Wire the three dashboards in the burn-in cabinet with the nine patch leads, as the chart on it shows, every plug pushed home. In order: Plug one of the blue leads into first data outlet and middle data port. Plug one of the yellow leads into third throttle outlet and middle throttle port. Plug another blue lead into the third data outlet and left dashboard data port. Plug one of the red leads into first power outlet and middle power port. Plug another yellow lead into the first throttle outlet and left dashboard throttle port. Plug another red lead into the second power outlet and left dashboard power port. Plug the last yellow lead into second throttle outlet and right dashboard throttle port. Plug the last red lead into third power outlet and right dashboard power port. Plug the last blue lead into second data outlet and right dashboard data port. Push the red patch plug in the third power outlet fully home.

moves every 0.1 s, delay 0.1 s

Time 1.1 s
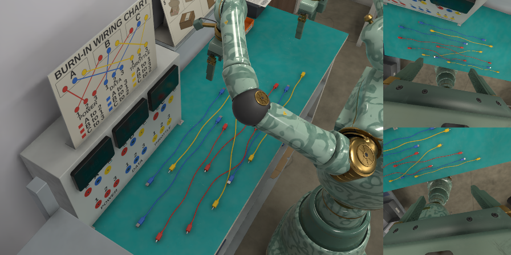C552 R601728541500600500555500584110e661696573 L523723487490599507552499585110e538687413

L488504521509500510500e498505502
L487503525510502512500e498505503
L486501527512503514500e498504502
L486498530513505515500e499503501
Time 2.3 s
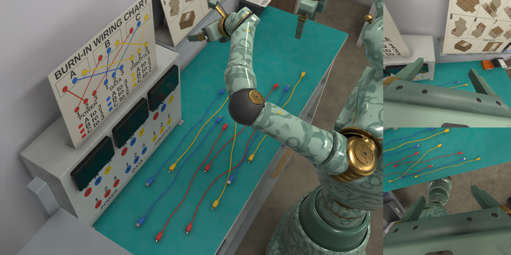C552 R601728541500600500555500584110e661696573 L512716526450556566579499561110e536693418

L521483525512525526500e494511495
L524488518511526527500e493512491
L529491513510527529500e492515490
L532488507509527532500e492516490
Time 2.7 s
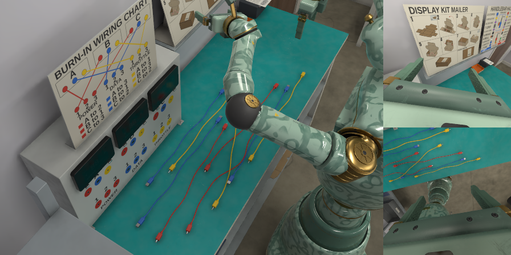C552 R601728541500600500555500584110e661696573 L521709537463526589592523531110e534696416

L530480501509526537500e492516487
L527475494510523541500e493514487
L524476488510521543500e493515485
L525484484509520544500e493517485
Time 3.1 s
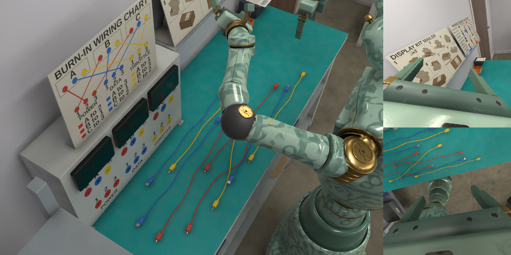C552 R601728541500600500555500584110e661696573 L533702539490502600576565506110e531702412

L527496485507519547500
L534512492503521555500
L541531502499524563500
L542549506495528568500
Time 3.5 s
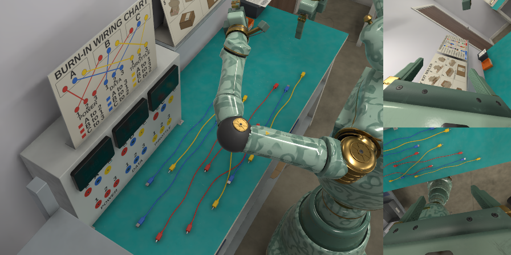C552 R601728540500600500555500584110e661696573 L545700533521498598517599499110e529706408

L534561504493530569500
L519565497491532565500
L506566489488533562500e511487528
L496561484486534558500e513485526
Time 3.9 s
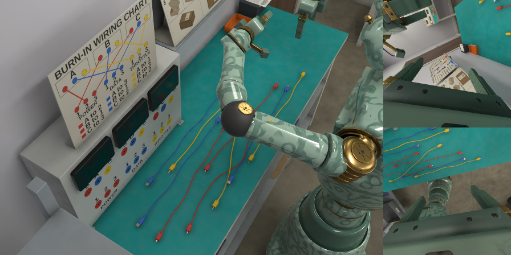C552 R601728541500600500555500584110e661696573 L558724535543539582428569504110e532702418

L487554481484533553500e515484528
L479544479481533548500e517484526
L471534476479531545500e518484525
L466522475478528540500e519484525
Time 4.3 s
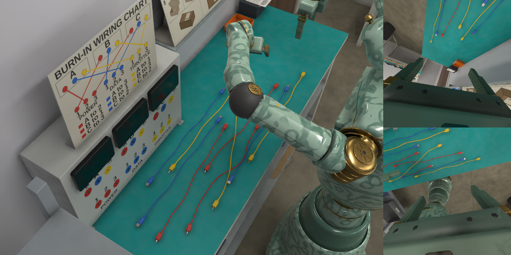C552 R601728541500600500555500584110e661696573 L553747528526583549408506539110e538696428

L464512474476526536500e520485524
L464502475475523532500e521485521
L464494475475519529500e519488519
L465489475476515526500e516491515
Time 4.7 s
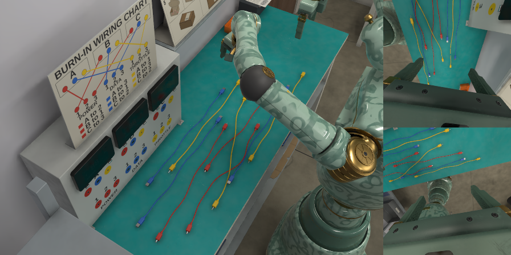C552 R601728541500600500555500584110e661696573 L539753517490598515434482573110e546690437

L468487475478510522500e512494511
L470487476481506518500e507498508
L475488478484503515500e504499504
L478489480487502513500e502499502
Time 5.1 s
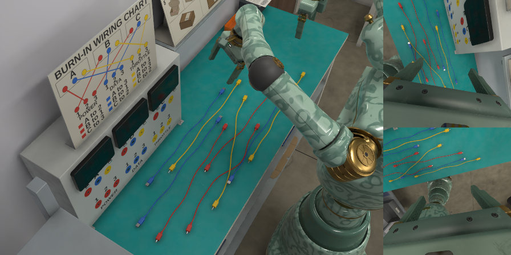C552 R601728541500600500555500584110e661696573 L525748507460591490452489587110e550688442

L483489483489501510500e502499502
L486490485490500509500e501501502
L488490488492499508500e501501502
L491492491494499506500e501501502
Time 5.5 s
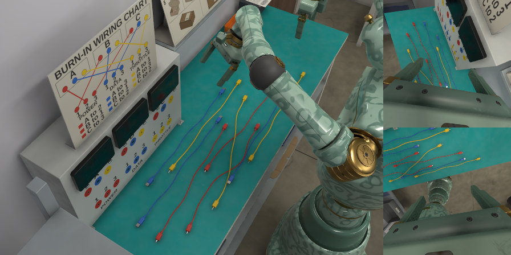C552 R601728541500600500555500584110e661696573 L517744500446581476455497589110e551688442

L494494493495500504500e501500501
L496496495497500503500e501499501
Le500500501
L500499499
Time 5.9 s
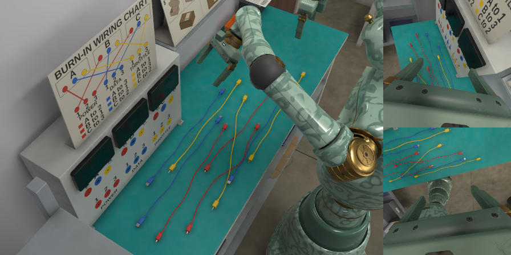C552 R601728541500600500555500584110e661696573 L514742497441575470454500589110e551688443

hold
hold
B500502502
B503509513
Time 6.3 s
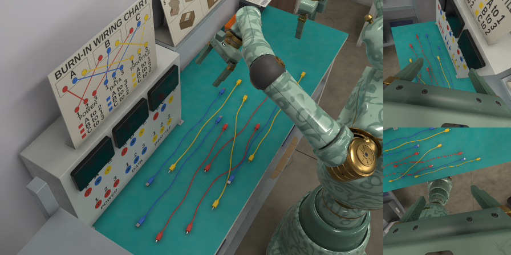C552 R601728541500600500555500584110e661696573 L514741497441575470454500589110e551688443

B506521531
L497500497500500500500 B509533549
B510541559
B511543562
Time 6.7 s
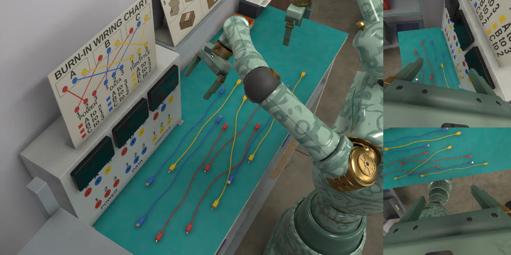C552 R584729529500600499546501589110e645696569 L502741477444574463446500584110e546688430

B510539556
B508530544
L503499502 B504517525
hold
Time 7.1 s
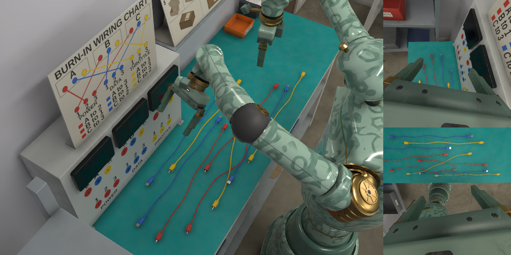C552 R560728506500600500532500595110e613696555 L487742443450575456434500575110e537688402

hold
hold
hold
hold
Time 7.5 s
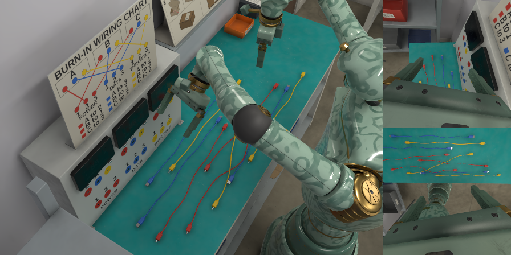C552 R561728507500600500532500595110e611696553 L488741443450574456434500575110e537688399

hold
hold
hold
hold
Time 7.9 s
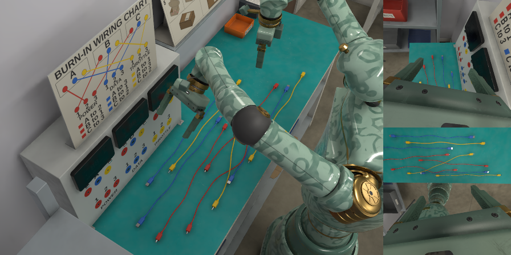C552 R561728506500600500532500595110e611696553 L487741442450574456433500575110e537688399

hold
R500501500 L500501500
R500506500e500504500 L500506500e502502502
R500512500e499510501 L500512500e502505503
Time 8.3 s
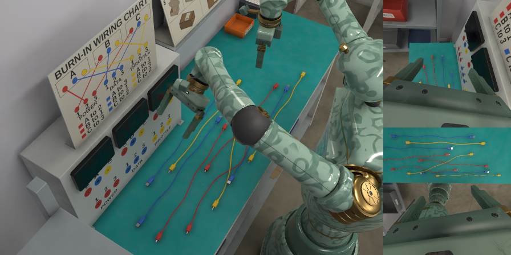C552 R560729506500600500532500595110e611696553 L487742442450574456433500575110e537688399

R500518500e498517502 L500519500e501510503
R499522500e497521503 L499523500e499514502
R500528500500500499500e496525504 L500528500500500499500e497518502
R500526500e496524504 L500526500e496518502
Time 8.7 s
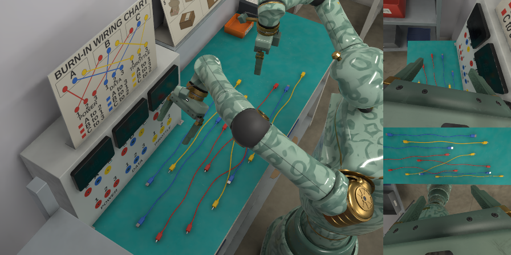C552 R560738506500600500532500595110e610702554 L487751442450574456434500575110e537692400

R500523500e497523504 L500523500e497516501
R500521500e497523504 L501522499e497516501
R500523500e496524504 L501523500e496518501
R500523499e495525504 L500523500e495518501
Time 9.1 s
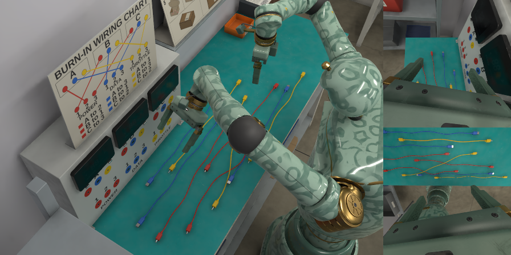C552 R560748506501600500532500595110e608712555 L487761442451575456434500575110e535699401

R500523499e495524504 L500522500e495517501
R501520500e496522504 L500519499e496515500
R501519500e496522504 L501520499e496516501
R501521500e495524504 L501521500e496517501
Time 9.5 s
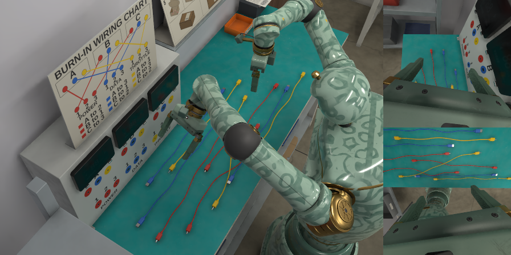C552 R560757506501600500532500595110e606722557 L487771442451575456433500575110e533706401

R500522499e495525504 L500522500e495517501
R501521499e495524504 L501521500e495517501
R501520499e494524504 L501520499e496516501
R502520500e494525505 L501519499e496516501
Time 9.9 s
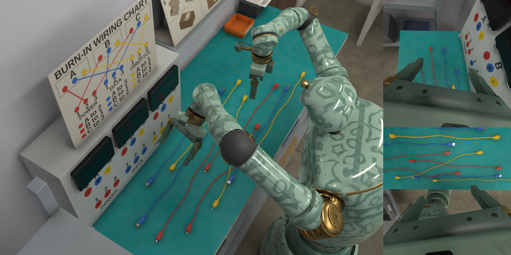C552 R560766506501600500532500595110e604732559 L487780443450575456434500575110e532713401

R502518500e494523504 L501517499e497514500
R502512499500500501500e495518503 L502511499500500501500e500510500
Le502504500
hold
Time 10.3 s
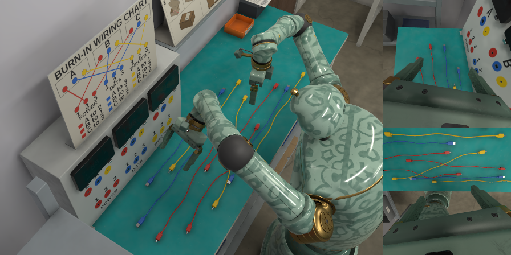C552 R560773506500600500532500595110e602741560 L487786442450574456434500575110e531719401

L501498500
hold
hold
R500502500500501500460 L500502500500500500460
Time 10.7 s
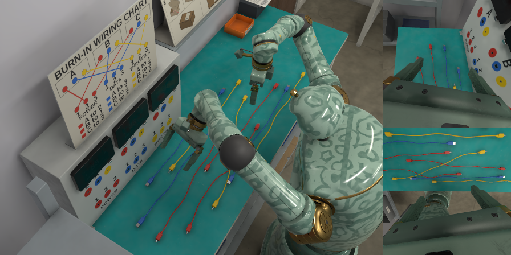C552 R560773506500600500532500595110e602742560 L487786442450574456434500575110e531719401

R501506501501503500460 L500506500500500500460
R500512502503506501460 L499512500500500500460
R498521505505510502460 L498521501500500500460
R497529507507514503473 L497529501500500500464
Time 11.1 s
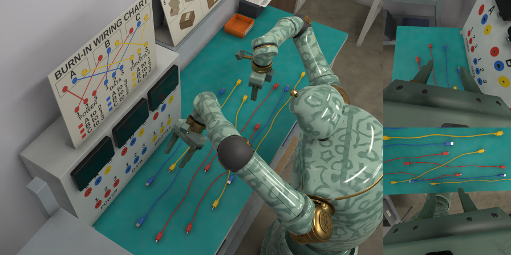C552 R560776507499600503538498593037e601743561 L487789442450574455433500575050e530720402

R498534508508517503500 L497534502
R497535508508518503500 L496535502
R497535509508518503500 L495534502
R496535509508518503500 L493533503
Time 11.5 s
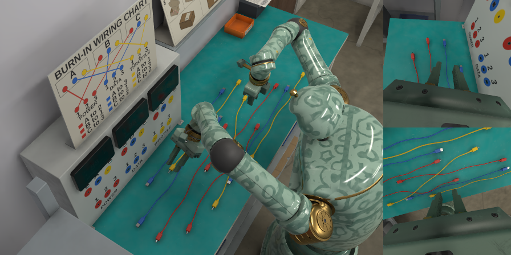C552 R559790510497599514559490580025e600747562 L485803443450574455433500575029e526727405

R496535509508518503500 L488530506
R496535509508518503500 L483527508
R495532512508518503500 L479524511
R494527516509518503500 L477522512e490533508
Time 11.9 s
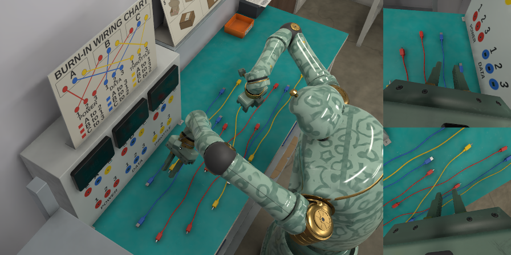C552 R557805514499596526578485560025e595753562 L479815446450574455433500574029e522737409

R492519523509518503500 L476522512e489538507
R491513528508517503500 L477522511e492537507
R490510532508518503500 L479522511e495537509
R490508533509518503500 L482520510e499532511
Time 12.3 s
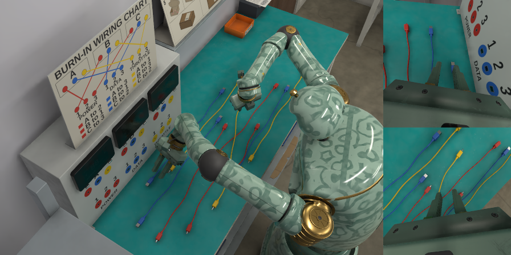C552 R553813525504593537592482536025e594756562 L469825451450574455433500574029e519751413

R489507533509518503500e500497499 L486518508e502526510
R489508533509518503500e499496499 L490514506e502522507
R488508534509518504500e497496498 L494508504e500516503
R487508534509517504500e495495497 L497503502e499509500
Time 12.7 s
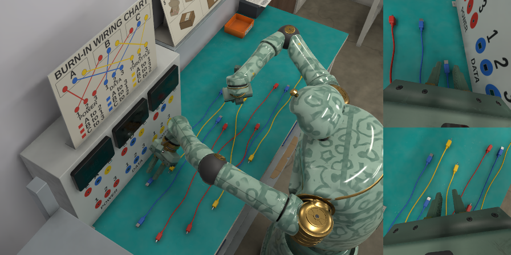C552 R549817539511588547598483508025e594756562 L464832454450574455433500574029e519763417

R487507534509517503500
R487507533508517503500
R488507533508518503500
R488508533509518503500
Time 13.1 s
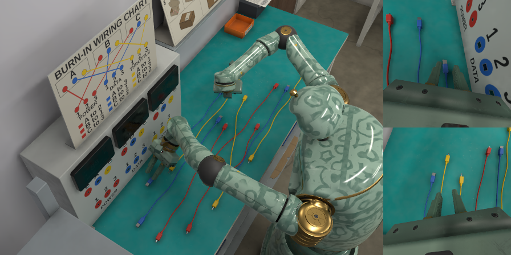C552 R543820553521582553597488481025e591755561 L463833454450574455433500575029e519766417

R487508533509518504500
R488510532508517504500
R490514526507515503500e485508493
R492519519506512502500e484510492
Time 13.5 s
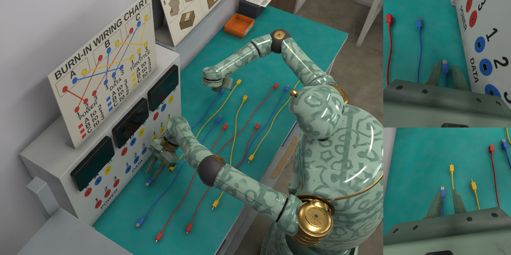C552 R538825567531577556589496455025e586758559 L463832454450574456433500575029e519765417

R495519509504508502500
R498516503503504501500
R500509500
R500503499500500501500
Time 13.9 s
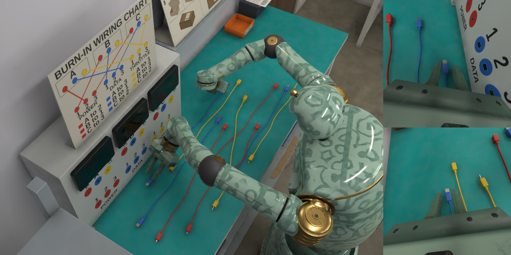C552 R537832570537574556584500446025e581762556 L463832454450574455433500575029e519765417

hold
hold
hold
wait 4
R501504500 L500505499
